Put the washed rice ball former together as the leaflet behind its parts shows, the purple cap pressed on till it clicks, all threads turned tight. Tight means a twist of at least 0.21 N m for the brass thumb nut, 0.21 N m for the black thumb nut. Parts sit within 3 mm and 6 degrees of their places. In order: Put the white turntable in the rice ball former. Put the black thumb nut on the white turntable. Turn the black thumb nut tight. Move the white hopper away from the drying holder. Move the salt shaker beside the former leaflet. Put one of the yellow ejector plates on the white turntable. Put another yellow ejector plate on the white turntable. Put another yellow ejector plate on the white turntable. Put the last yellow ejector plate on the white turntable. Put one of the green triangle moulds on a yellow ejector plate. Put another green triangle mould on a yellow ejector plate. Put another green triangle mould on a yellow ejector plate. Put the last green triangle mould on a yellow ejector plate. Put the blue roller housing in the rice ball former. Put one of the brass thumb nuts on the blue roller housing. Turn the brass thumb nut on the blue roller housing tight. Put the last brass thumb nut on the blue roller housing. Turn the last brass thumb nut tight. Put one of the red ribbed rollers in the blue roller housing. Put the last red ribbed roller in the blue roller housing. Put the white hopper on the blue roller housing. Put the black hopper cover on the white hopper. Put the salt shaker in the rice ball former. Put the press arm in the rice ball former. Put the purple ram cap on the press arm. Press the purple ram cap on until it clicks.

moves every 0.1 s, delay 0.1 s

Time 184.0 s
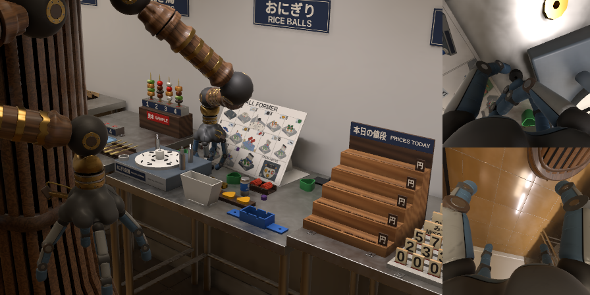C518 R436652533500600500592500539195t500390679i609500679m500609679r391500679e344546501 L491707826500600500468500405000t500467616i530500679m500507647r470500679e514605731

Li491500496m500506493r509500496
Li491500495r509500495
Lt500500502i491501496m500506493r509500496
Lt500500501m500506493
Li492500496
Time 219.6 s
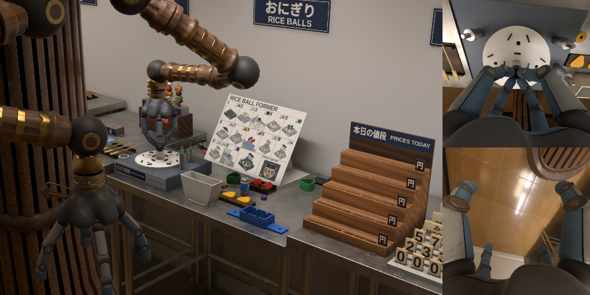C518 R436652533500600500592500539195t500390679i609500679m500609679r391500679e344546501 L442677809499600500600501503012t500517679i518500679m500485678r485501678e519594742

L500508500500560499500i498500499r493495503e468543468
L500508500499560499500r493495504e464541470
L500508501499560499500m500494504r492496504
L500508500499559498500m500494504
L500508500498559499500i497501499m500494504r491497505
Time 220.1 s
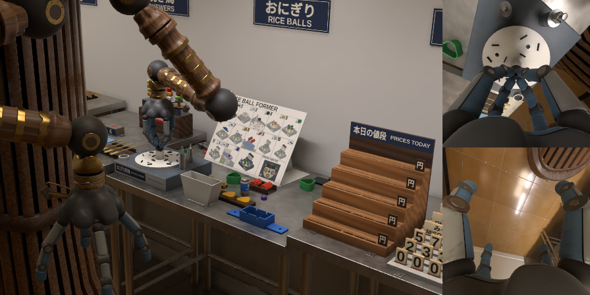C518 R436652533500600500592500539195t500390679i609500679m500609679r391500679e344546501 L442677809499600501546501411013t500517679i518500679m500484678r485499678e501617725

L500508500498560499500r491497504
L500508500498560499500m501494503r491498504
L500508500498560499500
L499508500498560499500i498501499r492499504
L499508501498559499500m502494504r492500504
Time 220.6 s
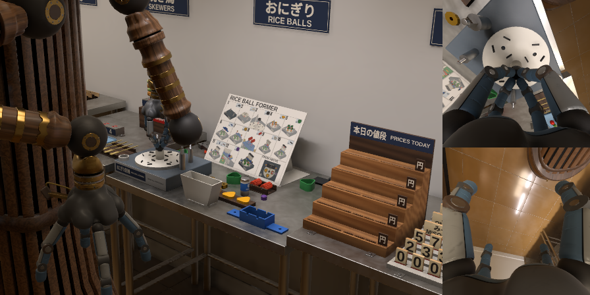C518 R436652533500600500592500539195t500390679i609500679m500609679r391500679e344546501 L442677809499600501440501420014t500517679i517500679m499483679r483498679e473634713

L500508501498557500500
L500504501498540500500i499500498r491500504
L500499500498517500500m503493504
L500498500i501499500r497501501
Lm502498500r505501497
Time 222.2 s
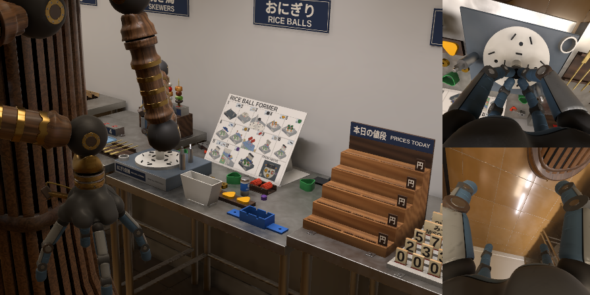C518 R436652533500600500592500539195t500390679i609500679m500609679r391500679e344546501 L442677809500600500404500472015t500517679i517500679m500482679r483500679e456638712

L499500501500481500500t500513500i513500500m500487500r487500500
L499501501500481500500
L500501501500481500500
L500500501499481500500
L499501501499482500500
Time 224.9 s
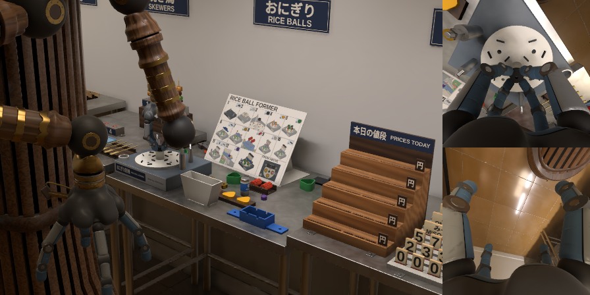C518 R436652533500600500592500539195t500390679i609500679m500609679r391500679e344546501 L442681810500600500432500426024t500524679i522500678m500480679r478500679e467635713

L499500501500530500500
L499500501500543500500
L499500501500546500500
L499500501500547500500
L499500501500547500500
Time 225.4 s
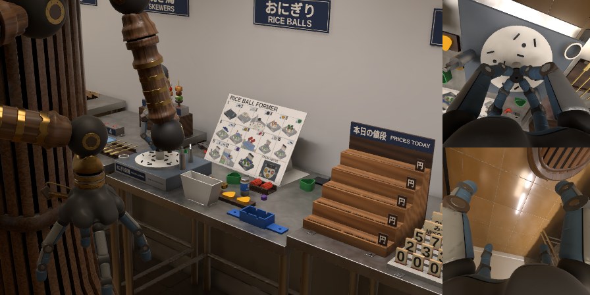C518 R436652533500600500592500539195t500390679i609500679m500609679r391500679e344546501 L442681810500600500403500474024t500524679i522499678m499480679r478501679e458638711

L499500502500547500500i478503487m502523486
L499500502500547500500m504523486r524497486
L499500502500547500500i478508487m507523486r523494486
L498500502500547500500i478513488m510522487r522491488
L498499502500536500500i478517487m512522487r521489488
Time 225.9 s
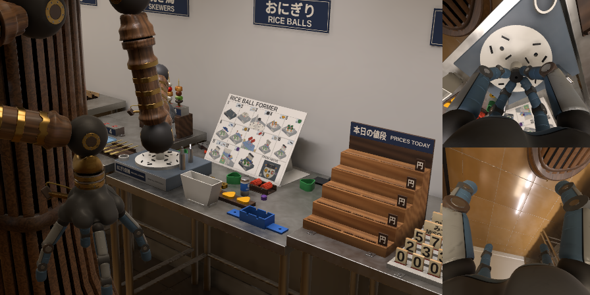C518 R436652533500600500592500539195t500390679i609500679m500609679r391500679e344546501 L442681809500600500420500560023t500523678i522491678m493480678r480506678e450640710

L498499502500517500500i478519487m514522487r520488489
Li478520487m515522487r520486489
hold
Lt499485492i478521487m517522487r519484489
L499500501500500500500
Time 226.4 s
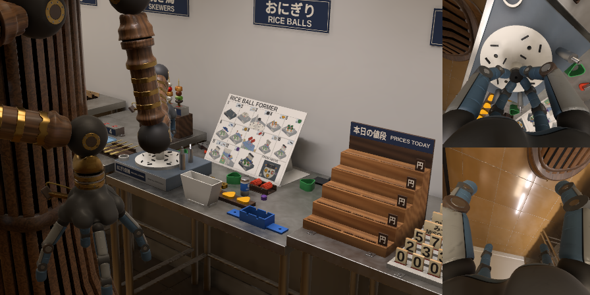C518 R436652533500600500592500539195t500390679i609500679m500609679r391500679e344546501 L442681809500600500443500582022t500523678i522491678m493480678r480505678e448640711

Lt499484491m518522486r519484488
Lt499485491r519486488
hold
L499500501500500500500
hold
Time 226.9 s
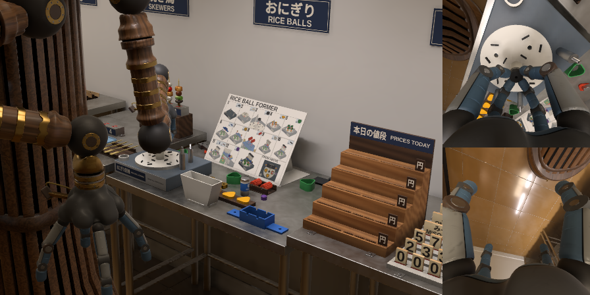C518 R436652533500600500592500539195t500390679i609500679m500609679r391500679e344546501 L442681809500600500442500582023t500524678i522492678m499481678r480500678e449640710

Lt499484491m511521487
hold
Lt499488494i483514491m505515492r514493492
Lt500497499i495504498m502504498r504498498
Lt500501500i501500500m500499500r499500500
Lt500501500i501500500m501499500r499500500
Lt500502500i502501500m501499500r499499500
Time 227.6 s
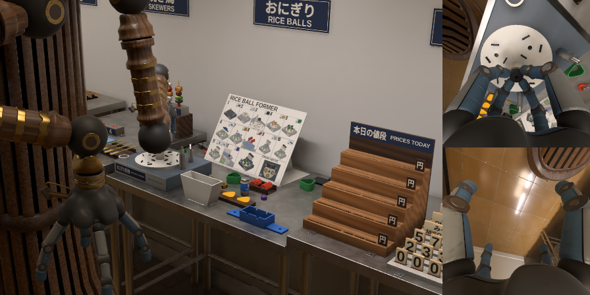C518 R436652533500600500592500539195t500390679i609500679m500609679r391500679e344546501 L442681809500600500442500581026t500526679i523491678m499479679r478500679e449640710

Lt500502499i502502499m501498499r498499499
Lt500506500i507504500m501492500r492500500
Lt500505500i508505500m501489500r491500500
Lt500503501i506506501m500492501
L500501501
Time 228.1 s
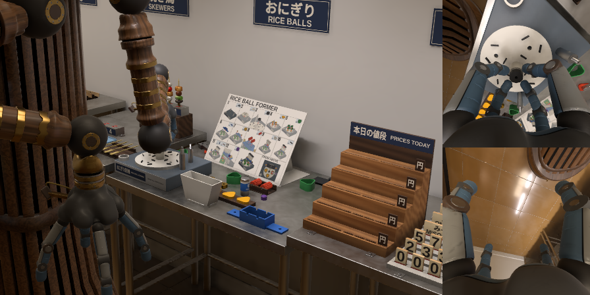C518 R436652533500600500592500539195t500390679i609500679m500609679r391500679e344546501 L442681809500600500442500582041t500531679i530496678m500471678r471500678e449640710

Li500503500
L499500502500501500500
L498499502500502499500
hold
hold
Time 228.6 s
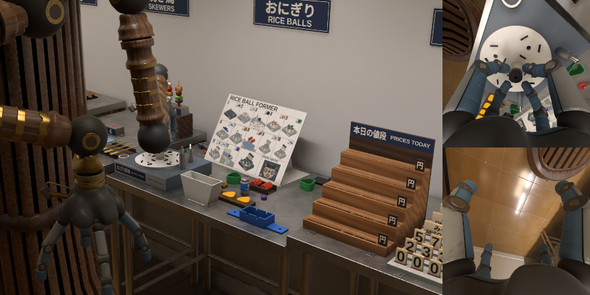C518 R436652533500600500592500539195t500390679i609500679m500609679r391500679e344546501 L442681810501600500444500583043t500531679i531500678m500469679r469500678e448640711

L499500501
L499495501t500506500i506500501m500494500r494500501
L500490501t500512500i511500501m500488500r489500501
L500491500t500516499i516500500m500484500r484500500e503500502
L500493500t500517500i518500500m500482500r482500500e505499501
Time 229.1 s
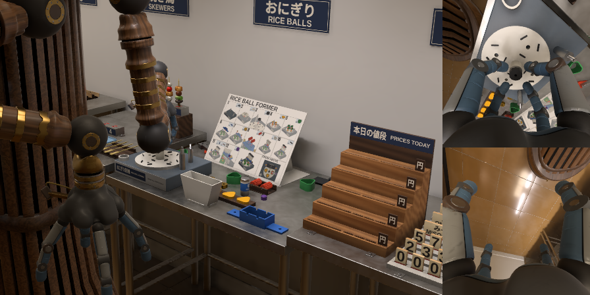C518 R436652533500600500592500539195t500390679i609500679m500609679r391500679e344546501 L442678810501600500444500583058t500539679i538500679m500462679r462500679e448640711

L500494500t500517500i519500500m500481500r481500500e503499501
L500496498t500518500i519500500m500481500r481500500e510498500
L500498497e524496499
L501496499500499501500e532494502
L501493502e531493506
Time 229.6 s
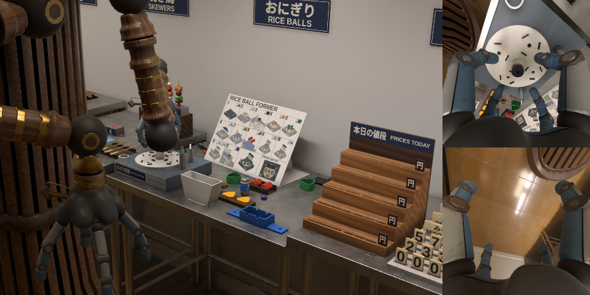C518 R436652533500600500592500539195t500390679i609500679m500609679r391500679e344546501 L442675808501600500443500582108t500564679i563500679m500437679r437500679e454639711

L501493503e523494506
L500494501500499500500e516496503
L501493499e515495501
L508486489500494500500e533489495
L514478478500488500500e550481488
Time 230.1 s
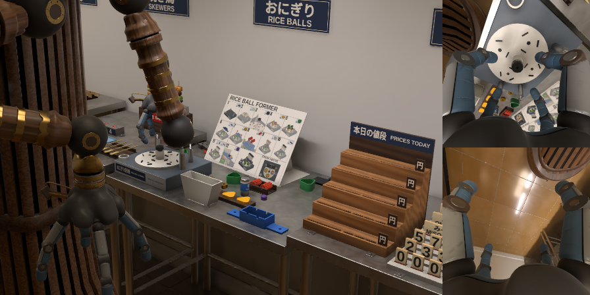C518 R436652533500600500592500539195t500390679i609500679m500609679r391500679e344546501 L443670808500600500441500581110t500565679i565500679m500435679r435500679e466636714

L523478467500484500500e555476476
L528483459500481501500e552471463
L531490454499479501500
L532497452499478501500
L531504453499478501500
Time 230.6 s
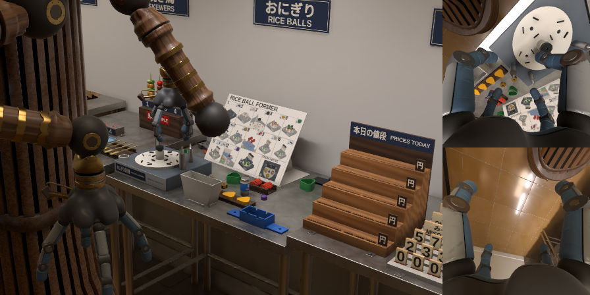C518 R436652533499600500592501539195t500390679i609500679m500609679r391500679e344546501 L458661787501600502417500556110t500565679i565500679m500435679r435500679e495621698

L530511453498479500500e533452443
L529518455498479500500e527450446
L529524458499479501500e520450450
L526526461499481501500e514455457
L523524466499484501500e509461466
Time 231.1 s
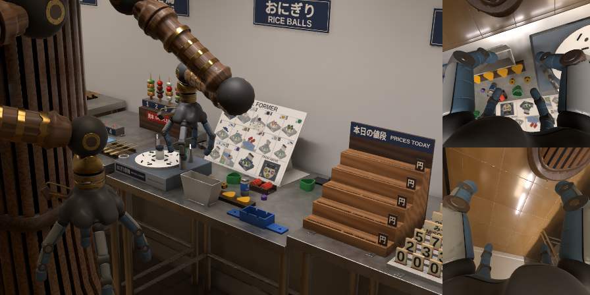C518 R436652533500600500592500539195t500390679i609500679m500609679r391500679e344546501 L474670761500600501402500518110t500565679i565500679m500435679r435500679e511595668

L519521472499486500500e506468474
L515518477500489500500e503475481
L511515484500492500500
L508512489500495500500
L504509495
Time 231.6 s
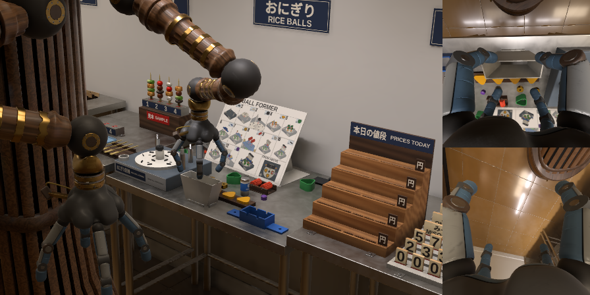C518 R436652533500600500592500539195t500390679i609500679m500609679r391500679e344546501 L483681748500600501400500495110t500565679i565500679m500435679r435500679e514580655

L501506499
L500502501499500500500
hold
hold
hold
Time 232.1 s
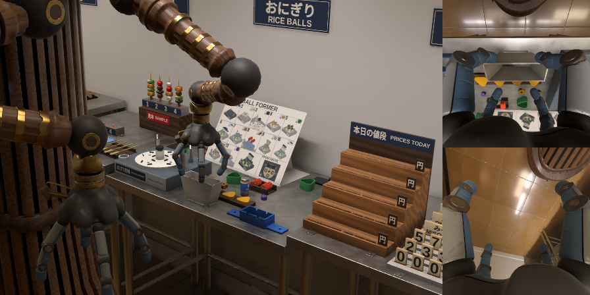C518 R436652533500600500592500539195t500390679i609500679m500609679r391500679e344546501 L484683747499600500400499495110t500565679i565500679m500435679r435500679e514579654

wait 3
L498500501
hold
hold
L500501502t500499500i499500500m500501500r501500500
L500508501500499500500t500495500i495500500m500505500r505500500
L500515501
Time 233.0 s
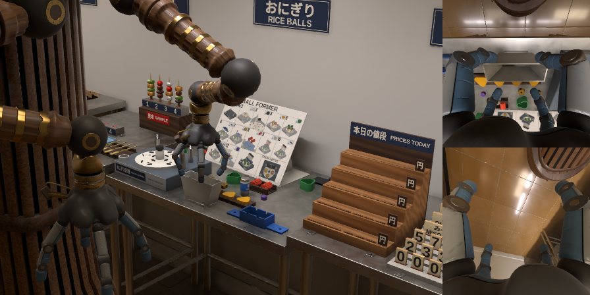C518 R436652533500600500592500539195t500390679i609500679m500609679r391500679e344546501 L484683747499600500400499494110t500565679i565500679m500435679r435500679e514579654

L500516501t500495500i495500500m500505500r505500500
L499514501500500499500t500495500i495500500m500505500r505500500e499503501
L499510501t500495500i495500500m500505500r505500500
L500506501t500495500i495500500m500505500r506500500
Lt500495500i495500500m500505500r506500500
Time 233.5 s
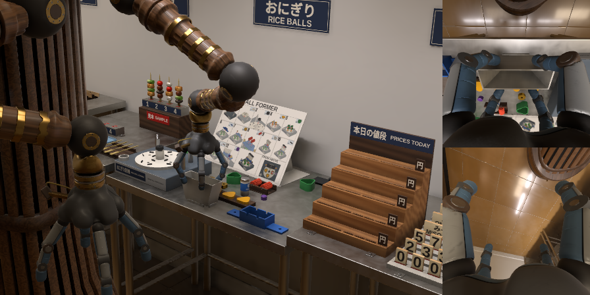C518 R436652533500600500592500539195t500390679i609500679m500609679r391500679e344546501 L484691747500600500400500494094t500557679i557500679m500443679r443500679e513582655

Lt500495500i495500500m500505500r506500500
L499500501t500495500i495500500m500505500r506500500
Lt500495500i495500500m500505500r506500500
Lt500495500i494500500m500505500r506500500
Lt500500499i499500500m500501500r500500499
Lt500496499i494500498m500506498r507501498
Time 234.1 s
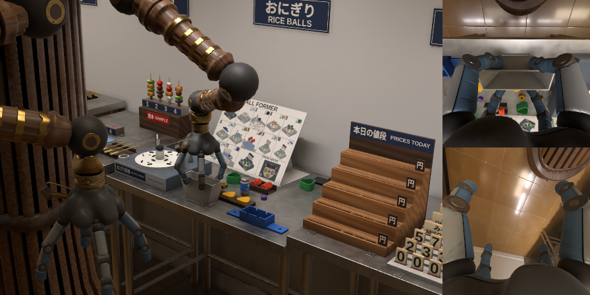C518 R436652533500600500592500539195t500390679i609500679m500609679r391500679e344546501 L484691747500600500400500494080t500549679i550500679m500450679r451499680e513582655

Lt500492497i489500496m500512496r512501496
L499499501t500489497i484499495m500516495r517501495
L499494501m501514496
L500488501r515503495
L505480500i487497496m503511496
L513475499t500491497r514504495
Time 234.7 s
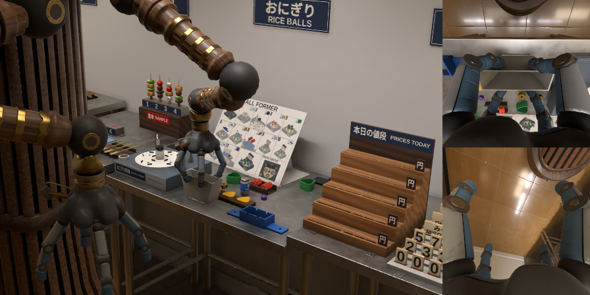C518 R436652533500600500592500539195t500390679i609500679m500609679r391500679e344546501 L484689747500600500400500494074t500548678i547501678m498453678r453498678e513581655

L525474497m504511497r514505496e510471490
L539476494e512464489
L548480493e510463488
L553484493e507466489
L556489492e506469492
